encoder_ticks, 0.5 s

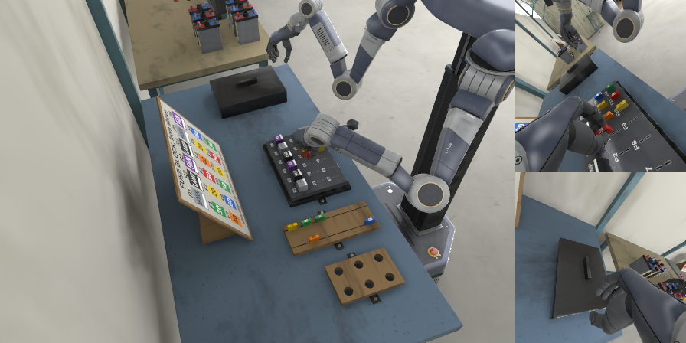R joints 19 27 29 117 -3 -105 -17, 383 -450 167, 0 1 -100, 83 -56 0, 30, tips 15 25 124, 21 69 125, 4 69 125, -12 70 122, -28 72 109. L joints 29 49 -68 89 73 -78 -44, 440 2 100, 0 -2 -100, 1 100 -2, 4, tips 15 -38 124, 23 -57 125, 7 -56 125, -10 -42 56, -22 -42 51. Torso joints 589. Base. Camera 785 795 993, -13 -65 -75, -95 29 -8
2262,2353,2379,3382,2009,853,1855,30,15,25,124,21,69,125,4,69,125,-12,70,122,-28,72,109,2374,2609,1278,3061,2881,1156,1544,4,15,-38,124,23,-57,125,7,-56,125,-10,-42,56,-22,-42,51,589,0,0,2048

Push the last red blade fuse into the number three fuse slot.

2263,2354,2379,3383,2009,852,1854,30,15,24,124,21,70,126,4,70,125,-12,70,122,-28,72,109,2370,2576,1261,3050,2856,1185,1528,0,17,-58,115,22,-48,122,6,-45,120,-11,-43,56,-21,-41,51,589,0,0,2048
